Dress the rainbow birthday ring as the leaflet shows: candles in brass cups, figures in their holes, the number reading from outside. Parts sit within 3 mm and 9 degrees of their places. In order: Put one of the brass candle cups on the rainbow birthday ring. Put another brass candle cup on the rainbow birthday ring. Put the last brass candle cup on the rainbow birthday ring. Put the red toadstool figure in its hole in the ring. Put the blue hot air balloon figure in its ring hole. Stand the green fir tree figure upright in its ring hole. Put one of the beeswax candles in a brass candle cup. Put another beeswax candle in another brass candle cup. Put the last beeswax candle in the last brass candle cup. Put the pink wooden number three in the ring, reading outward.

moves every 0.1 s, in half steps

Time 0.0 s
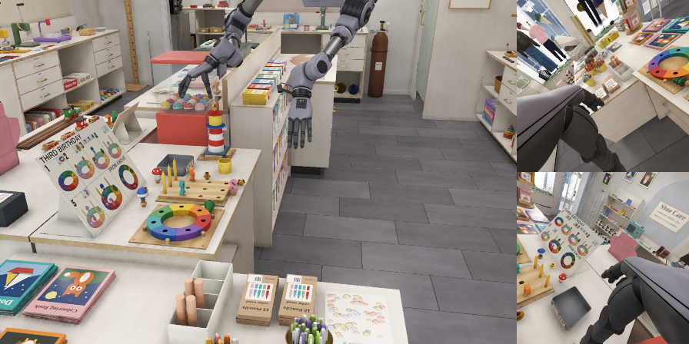C524 R438622713492599486404489476096t515488623i526605624m505606625r484606622l460602603e476564807 L531636619500600500518500598096t515512623i526395624m505394625r484394622l460398603e589539685

hold
Rm500498500
Rm500481499r501490501l500498501
Rm500456485r504458494l505476507
Rm500445462r505437467l511447495
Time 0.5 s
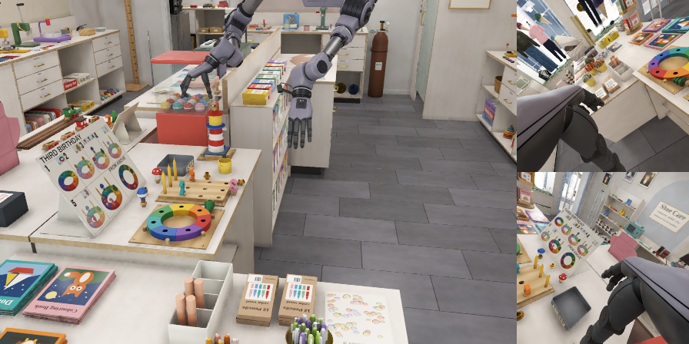C524 R438622713492599486404489476085t515488623i526605624m505571617r487575620l464586609e476564807 L531636619500600500518500598096t515512623i526395624m505394625r484394622l460398603e589539685

Ri500499500m500460457r503450447l512440467
Rm500484470r501479458l507463454
Rm500496488r500498478l501491467
Ri500501500m500499494r500500492l499502485
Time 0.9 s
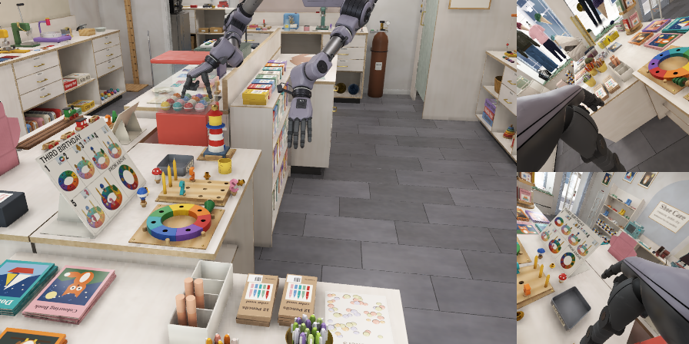C524 R438622713492599486404489476071t515488623i526604624m505544579r489540569l473537564e476564807 L531636619500600500518500598096t515512623i526395624m505394625r484394622l460398603e589539685

Ri500499501m500500495r500500496l500501494
R494496490498500499500t500503501i499492501 L507498490497498501500
R484490478496498495500t500507501i499488501 L520496474494494503500
R470482458493496492500t500510501i499488500 L536492453488488505500
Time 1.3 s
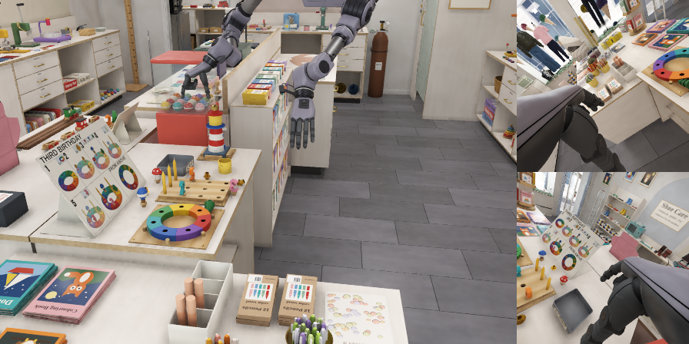C524 R436621710494598484404490475061t515493624i525594626m505544574r489540566l473537560e475564806 L534635615499600497515503599096t515512623i526395624m505394625r484394622l460398603e590539685

R459476440489494490500t500511501i499490500 L549488435483484507500
R450470427486492488500t500510500i499490500 L561484426479482510500
R447468423487492486500t500510500i499490500 L573482425478482509500
R446468425487492486500t500511500i499489500 L563484440481484506500
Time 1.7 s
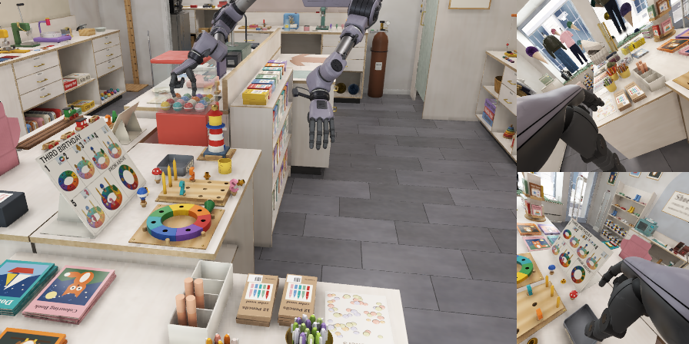C524 R426615695504597475405496470042t515506625i524581626m505544574r489540566l473537560e465559797 L547632600494598482502518598096t515512623i526395624m505394625r484394622l460398603e595538681

R453470430486494488500t500511500i499489500 L533492470
R464478452490496493500t500510500i500495500
R485490477t500509500i500496500
Rt500500499i500495499l500500499
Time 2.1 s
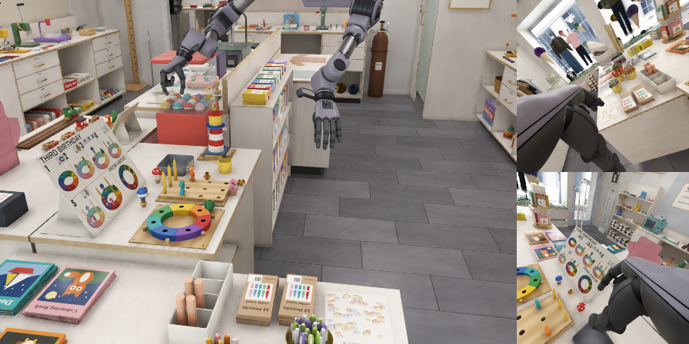C524 R420611686510595470405499468025t515518625i523573626m505544574r489540566l473537560e461559789 L549631597494598480500520598096t515512623i526395624m505394625r484394622l460398603e596538680

R501502503t501514497i499481495m500500498r500500498l500500498
Rt499500500i500499500m500499500r500500499l500501500
Rt500502501i501506502m500500501l500500501 L501500498
Ri501510502r500500501l500500501 L505502496497498501500
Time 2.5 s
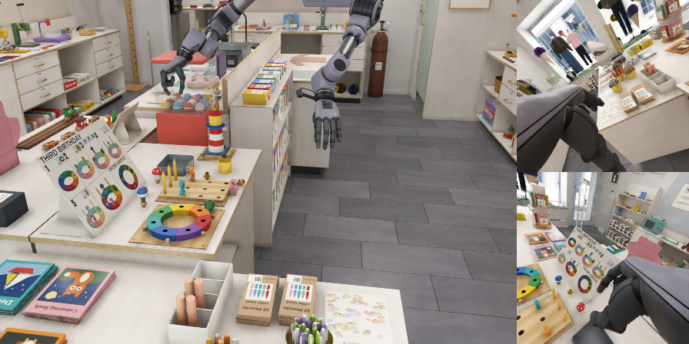C524 R420611686509595469405499468021t515521624i523570626m505543574r489540565l473538560e461559789 L549631597494598480500521598096t515512623i526395624m505394625r484394622l460398603e596538680

L512504490497496501500
R500500500 L519506485496496503500
L530506477494494503500
L537506472491492504500
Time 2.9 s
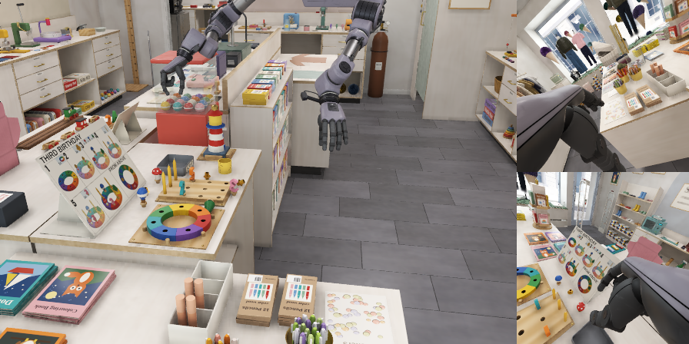C524 R420611686509595469405499468021t515522625i523572625m505544574r489540566l473538560e461559789 L554632593492597476495524597096t515512623i526395624m505394625r484394622l460398603e598542681

L548508468491490504500
L560510466488488505500e534558522
L571508467487488504500e538564526
L581506470485488503500
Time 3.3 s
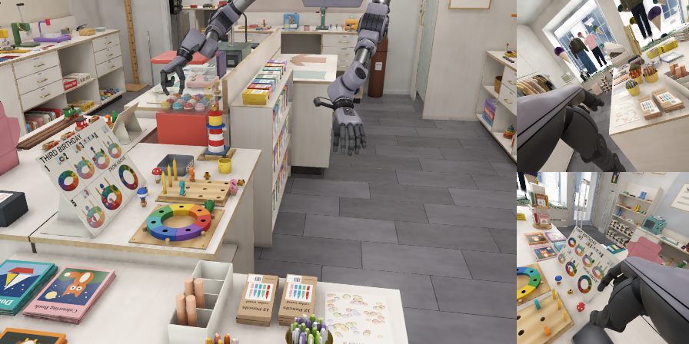C524 R420611687509595469405499468021t515522625i523572625m505544574r489540566l473538560e461559789 L567634586492594467486532594096t515512623i526395624m505394625r484394622l460398603e605553685

L592500474483486502500
L600496480481486502500
L605490489480488499500
L612480497478490495500
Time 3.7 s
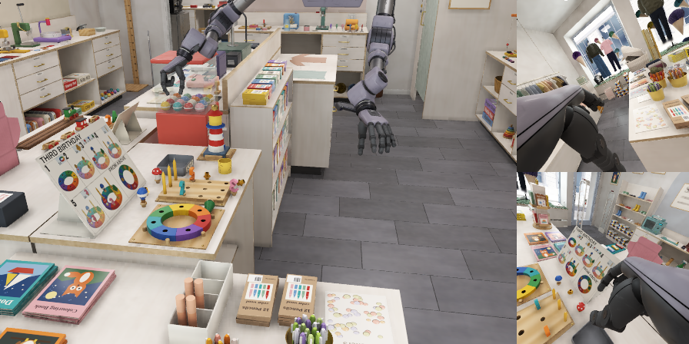C524 R420611686509595469405499468021t515522625i523572625m505544574r489540566l473538560e461559789 L588632581495589454478544587096t515512623i526395624m505394625r484394622l460398603e616567693

L612470506476490494500
L610462514474492493500
L606452521473494491500
L601440527472494488500
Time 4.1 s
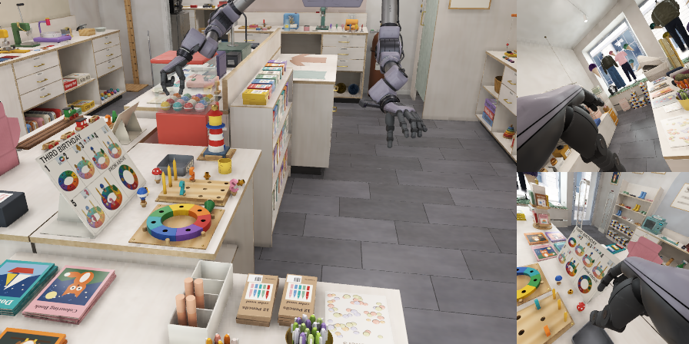C524 R420611687509595469405499468021t515522625i523572625m505544574r489540566l473538560e461559789 L612623584503579439477560577096t515512623i526395624m505394625r484394622l460398603e629579707

L589432533472494488500
L578426536472496488500
L568422542473498486500
L558418545475500487500
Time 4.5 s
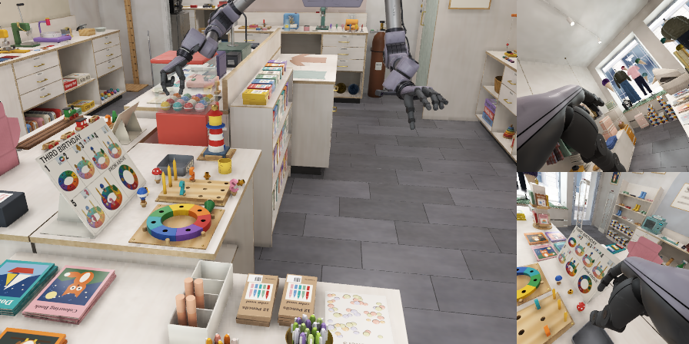C524 R420611686509595469405499468021t515522625i523572625m505544574r489540566l473538560e461559789 L628606591510566425481575563096t515512623i526395624m505394625r484394622l460398603e641585720

L546420546477500488500
L535422545476500490500
L524430544478502491500
L517440540482502491500
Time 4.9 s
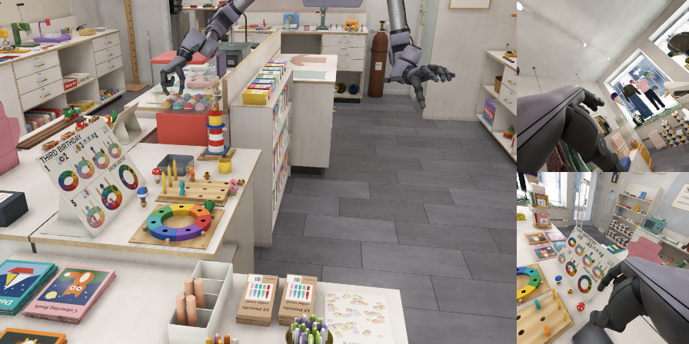C524 R420611687509595469405499468021t515522625i523572625m505544574r489540566l473538560e461559789 L635590601513552416488585551096t515512623i526395624m505394625r484394622l460398603e650587732

L512448533486502493500
L506456528488502496500
L504468522492502498500
L502480514495502497500
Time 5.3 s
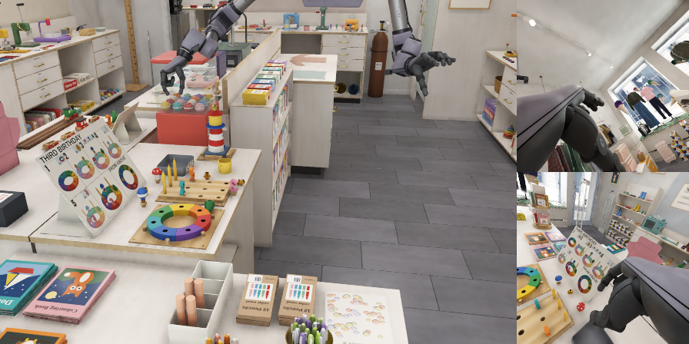C524 R420611687509595469405499468021t515522625i523572625m505544574r489540566l473538560e461559789 L636581606513546412491589545096t515512623i526395624m505394625r484394622l460398603e655587737

hold
L500498500
hold
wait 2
B502501499
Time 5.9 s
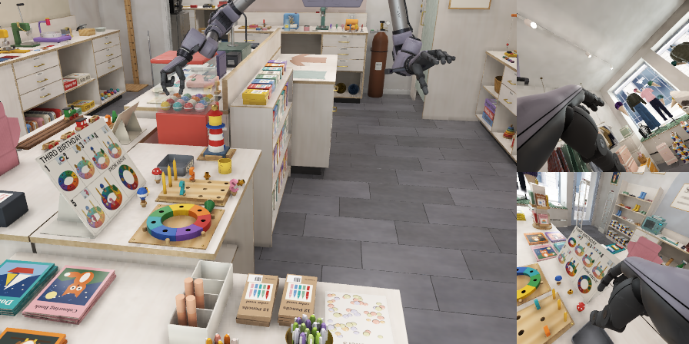C524 R420611687509595469405499468021t515522625i523572625m505544574r489540566l473538560e461559789 L636581606514545412492589544096t515512623i526395624m505394625r484394622l460398603e656587738

B508505497
B516510494
B525514491
B532518489
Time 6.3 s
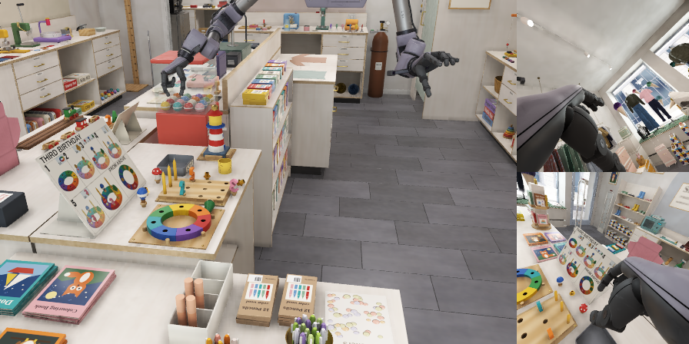C524 R421611682509595469405499470021t515522625i523572625m505544574r489540566l473538560e464559785 L636581597512545411493589544096t515512623i526395624m505394625r484394622l460398603e657587730

B539522486
B545525484
B550528482
B554531481
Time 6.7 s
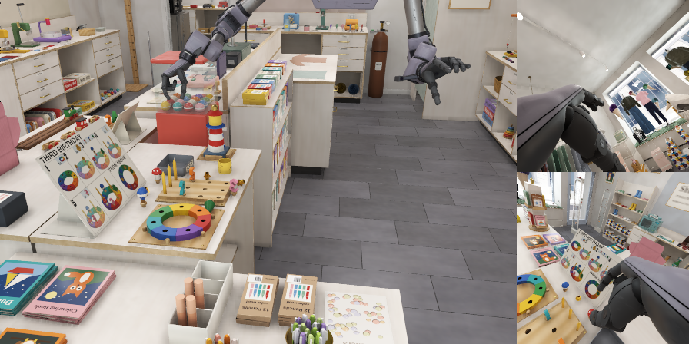C524 R424611668507595469403499475021t515522625i523572625m505544574r489540566l473538560e471559770 L634581573508545411495589545096t515512623i526395624m505394625r484394622l460398603e662587707

B558533480
B561534478
B563535477
B563535478
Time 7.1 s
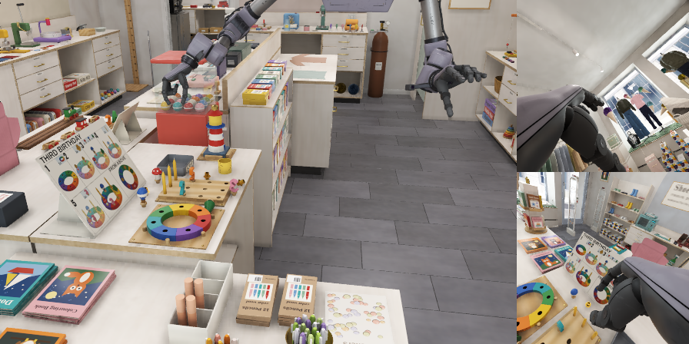C524 R427611650505595468402499481021t515522625i523572625m505544574r489540566l473538560e480559749 L631581542502545411498589545096t515512623i526395624m505394625r484394622l460398603e667587674

B562535478
B560534479
B558532479
B556531480
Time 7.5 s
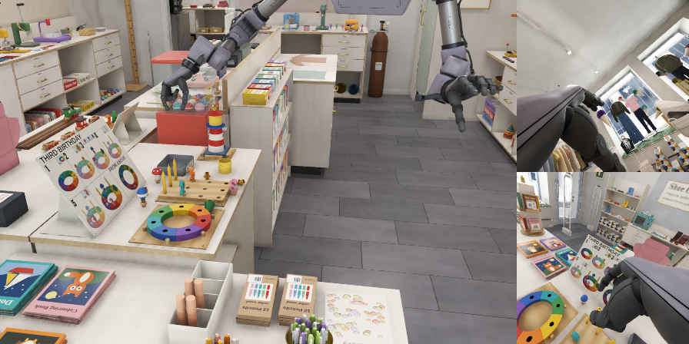C524 R429611632503595468401499487021t515522625i523572625m505544574r489540566l473538560e489559728 L626581512496545411500589545096t515512623i526395624m505394625r484394622l460398603e670587641

B551529482
B545526484
B538522486
B533519488
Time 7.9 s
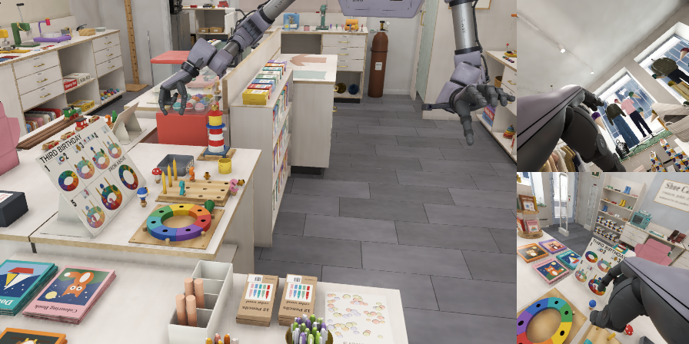C524 R430611619502595468400499492021t515522625i523572625m505544574r489540566l473538560e494559711 L620581490492545411502589545096t515512623i526395624m505394625r484394622l460398603e671587616

B525514491
B518510493
B510506496
hold
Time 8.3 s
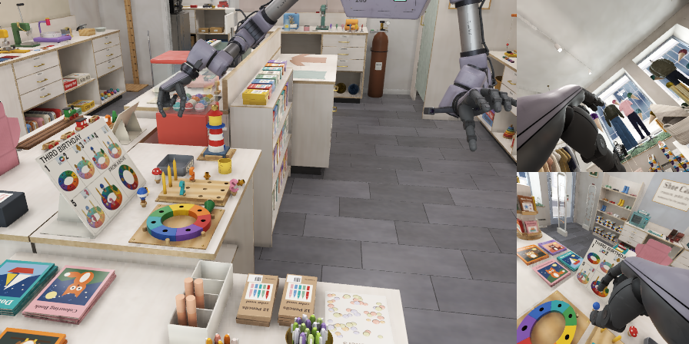C524 R430611615501595468400499493021t515522625i523572625m505544574r489540566l473538560e496559704 L618581482491545411503589545096t515512623i526395624m505394625r484394622l460398603e670587605

hold
hold
hold
hold
R500502500 L500502500
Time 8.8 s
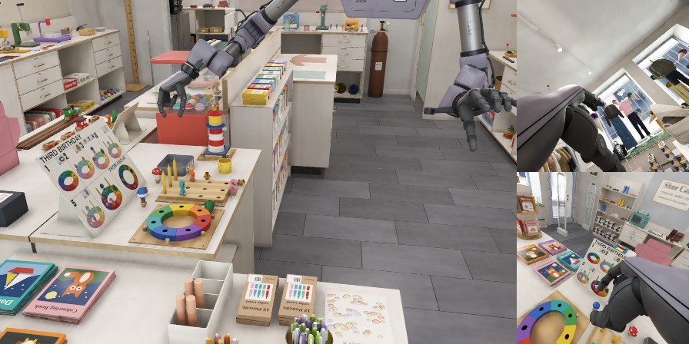C524 R430611615501595468400499493021t515522625i523572625m505544574r489540566l473538560e496559704 L618581483491545411503589545096t515512623i526395624m505394625r484394622l460398603e671587605

R500510500e500510500 L500510500e500510500
R500520500e500520500 L500522500e500522500
R500532500e499532502 L500534500e500534500
R500542500e501542498 L500542500e500540500
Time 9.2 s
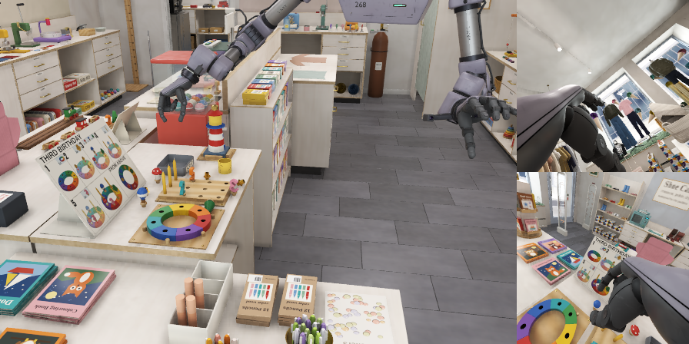C524 R430616615501595468400499493021t515522625i523572625m505544574r489540566l473538560e496563704 L618586482491545411503589545096t515512623i526395624m505394625r484394622l460398603e670591605

R500552500e506550497 L500550500e496544503
R500554500e507554495 L500554500e495546504
R500546500e504546497 L500548500e497544501
R500542500e500544500 L500544500e500544500
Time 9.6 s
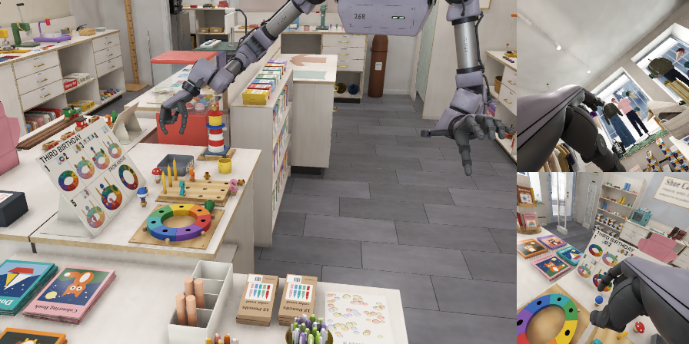C524 R430627615501595468400499493021t515522625i523572625m505544574r489540566l473538560e497573703 L618597482491545411503589545096t515512623i526395624m505394625r484394622l460398603e670600605

R500542500e500542500 L500542500e500542500
R500540500e500540500 L500540500e500542500
R500540500e500542500 L500540500e500542500
R500540500e499540502 L500538500e503542499
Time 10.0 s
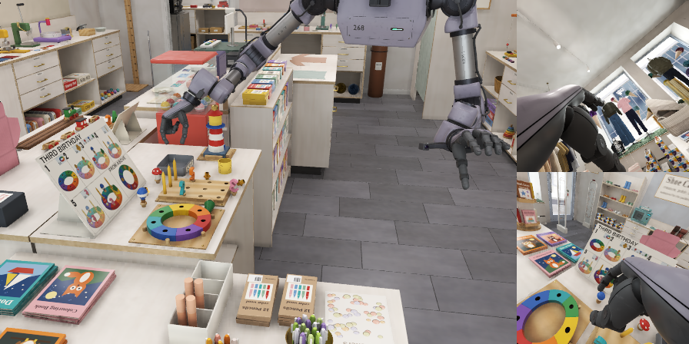C524 R430636615501595468400499493021t515522625i523572625m505544574r489540566l473538560e497582703 L618606482491545411503589545096t515512623i526395624m505394625r484394622l460398603e670609605

R500542500e500542500 L500540500e501542498
R500542500e500542500 L500542500e500542500
R500542500e500542500 L500544500e500542500
R500542500e500544500 L500544500e500544500
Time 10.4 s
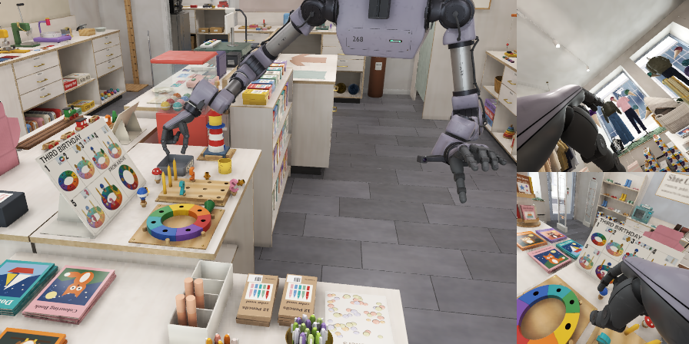C524 R430645615501595468400499493021t515522625i523572625m505544574r489540566l473538560e497591703 L618615482491545411503589545096t515512623i526395624m505394625r484394622l460398603e670618605

R500542500e500542500 L500542500e500542500
R500542500e500542500 L500542500e500542500
R500542500e500542500 L500542500e500542500
R500540500e500542500 L500540500e501542498
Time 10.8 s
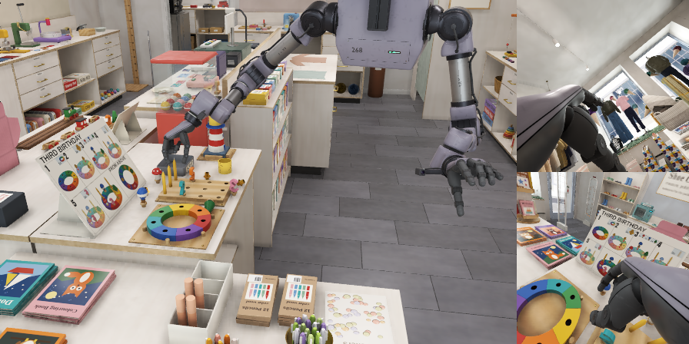C524 R430654615501595468400499493021t515522625i523572625m505544574r489540566l473538560e497600703 L618624482491545411503589545096t515512623i526395624m505394625r484394622l460398603e670627605

R500538500e497538501 L500536500e503542499
R500530500e493532505 L500530500e506540497
R500518500e493520505 L500520500e505528496
hold
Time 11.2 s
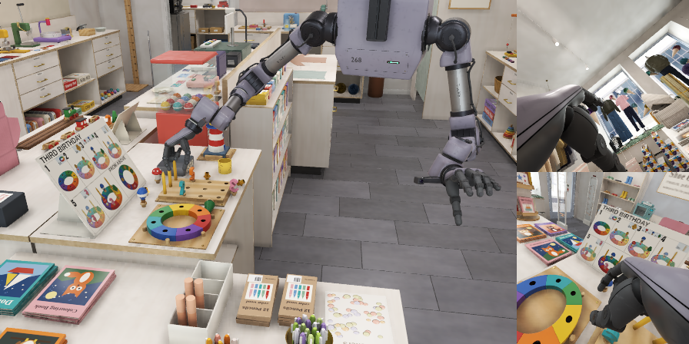C524 R430659615501595468400499493021t515522625i523572625m505544574r489540566l473538560e496606704 L618629482491545411503589545096t515512623i526395624m505394625r484394622l460398603e671635605

R500502500
hold
hold
hold
R484502514498502499500t500502500i500499501
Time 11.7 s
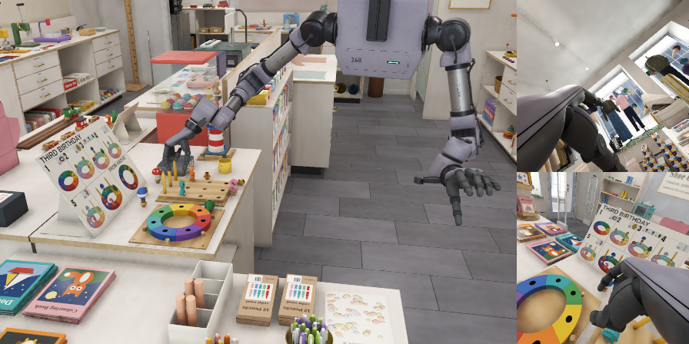C524 R430659615501595468400499493021t515522625i523572625m505544574r489540566l473538560e496607704 L618629482491545411503589545096t515512623i526395624m505394625r484394622l460398603e671635605

R465502529496502498500t500504499i500499500
R443504549493504496500t500513497i499489497m500500498r500500498l500500498
R429508560491506495500t500502500i500497500m500499500r500501500l500500499
R419516569491506495500t500497501i500501501m500499500r500500501l500500501
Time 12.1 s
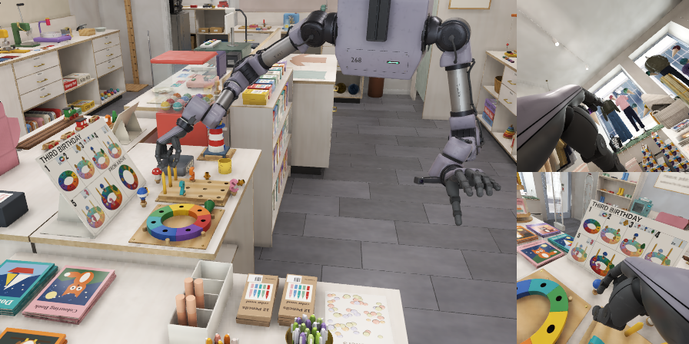C524 R419660624502593464400501496009t515530623i522565624m505544573r489540565l473538558e490596708 L618629482490545411503589545096t515512623i526395624m505394625r484394622l460398603e671635605

R417522570491506495500m500500501r500500501l500500501
R419536569490506497500
R423548566490506497500
R431560559491506495500
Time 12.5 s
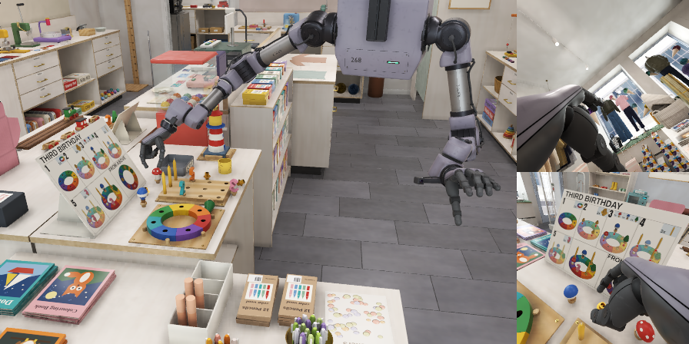C524 R402667639504590457400504500017t515524625i522569626m505543574r489540566l473538560e488596706 L618629482491545411503589545096t515512623i526395624m505394625r484394622l460398603e671635605

R445560546495506497500
R461552532496504500500
R475542523
R487522511500502500500
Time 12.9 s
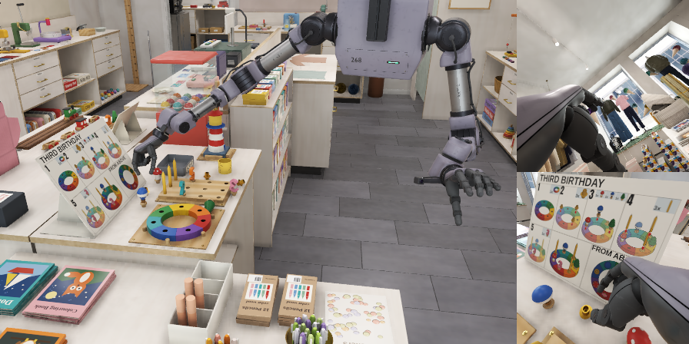C524 R394677647504588453400506502017t515524625i522569626m505543574r489540566l473538560e488603695 L618629482491545411503589545096t515512623i526395624m505394625r484394622l460398603e671635605

R495508502
hold
hold
R502512492
